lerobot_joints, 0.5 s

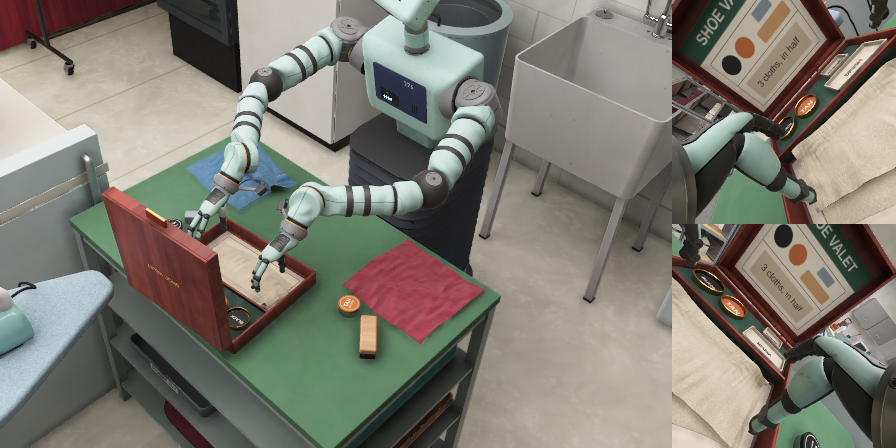R joints 95 26 -76 48 65 -56 69, 767 -47 881, 22 1 -98, 97 8 22, 81, tips 13 -11 103, 18 88 105, 3 90 105. L joints 82 36 -56 61 57 -72 71, 755 156 874, 17 2 -99, -98 -8 -17, 79, tips 13 6 104, 18 -85 105, 4 -86 105. Torso joints 172. Base. Camera 1519 1047 2100, -55 -50 -67, -70 72 4
{"right_j1.pos": 95.3, "right_j2.pos": 25.6, "right_j3.pos": -75.8, "right_j4.pos": 48.2, "right_j5.pos": 64.7, "right_j6.pos": -55.7, "right_j7.pos": 69.2, "right_grip.pos": 100, "right_thumb_x.pos": 12.8, "right_thumb_y.pos": -10.7, "right_thumb_z.pos": 103.1, "right_index_x.pos": 17.5, "right_index_y.pos": 88.2, "right_index_z.pos": 104.5, "right_middle_x.pos": 3.4, "right_middle_y.pos": 89.9, "right_middle_z.pos": 105.5, "left_j1.pos": 82.5, "left_j2.pos": 35.8, "left_j3.pos": -55.5, "left_j4.pos": 60.8, "left_j5.pos": 57.5, "left_j6.pos": -71.5, "left_j7.pos": 71.5, "left_grip.pos": 98, "left_thumb_x.pos": 12.8, "left_thumb_y.pos": 6.1, "left_thumb_z.pos": 104.0, "left_index_x.pos": 17.9, "left_index_y.pos": -84.5, "left_index_z.pos": 105.0, "left_middle_x.pos": 3.9, "left_middle_y.pos": -86.4, "left_middle_z.pos": 105.1, "t1.pos": 171.8, "forward.pos": 0.0, "left.pos": 0.0, "turn_left.pos": 0.0}

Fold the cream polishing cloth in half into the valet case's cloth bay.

{"right_j1.pos": 97.6, "right_j2.pos": 33.9, "right_j3.pos": -75.6, "right_j4.pos": 59.7, "right_j5.pos": 74.0, "right_j6.pos": -64.4, "right_j7.pos": 70.5, "right_grip.pos": 100, "right_thumb_x.pos": 13.1, "right_thumb_y.pos": -9.9, "right_thumb_z.pos": 103.3, "right_index_x.pos": 17.6, "right_index_y.pos": 89.4, "right_index_z.pos": 104.5, "right_middle_x.pos": 3.4, "right_middle_y.pos": 89.8, "right_middle_z.pos": 105.5, "left_j1.pos": 89.3, "left_j2.pos": 26.9, "left_j3.pos": -52.2, "left_j4.pos": 39.9, "left_j5.pos": 73.8, "left_j6.pos": -79.9, "left_j7.pos": 58.8, "left_grip.pos": 95, "left_thumb_x.pos": 12.6, "left_thumb_y.pos": 4.5, "left_thumb_z.pos": 104.1, "left_index_x.pos": 18.0, "left_index_y.pos": -83.7, "left_index_z.pos": 105.0, "left_middle_x.pos": 3.9, "left_middle_y.pos": -84.4, "left_middle_z.pos": 105.1, "t1.pos": 170.9, "forward.pos": 0.0, "left.pos": 0.0, "turn_left.pos": 0.0}
